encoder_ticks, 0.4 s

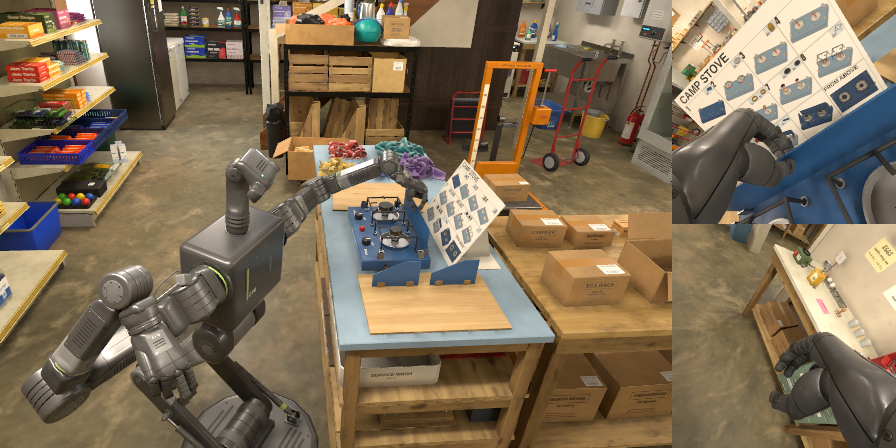R joints 125 110 -56 129 -81 115 -145, 203 -463 244, 0 0 -100, 94 -34 0, 26, tips 15 26 125, 24 67 125, 6 68 125, -10 40 66, -21 39 60. L joints 135 103 -101 90 70 -76 14, 369 680 147, 8 5 -100, -87 -49 -10, 0, tips 15 -38 124, 24 -52 125, 6 -52 125, -10 -42 58, -22 -41 53. Torso joints 234. Base. Camera 705 -914 962, -34 80 -49, 91 41 3
3476,3294,1408,3513,1121,3357,397,26,15,26,125,24,67,125,6,68,125,-10,40,66,-21,39,60,3580,3215,902,3073,2844,1179,2210,0,15,-38,124,24,-52,125,6,-52,125,-10,-42,58,-22,-41,53,234,0,0,2048

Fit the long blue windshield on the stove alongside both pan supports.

3475,3294,1408,3513,1121,3357,397,26,15,26,124,23,67,125,6,68,125,-10,40,66,-21,39,59,3573,3223,896,3079,2843,1192,2213,0,16,-45,122,23,-49,124,6,-50,124,-10,-43,58,-22,-41,53,234,0,0,2048
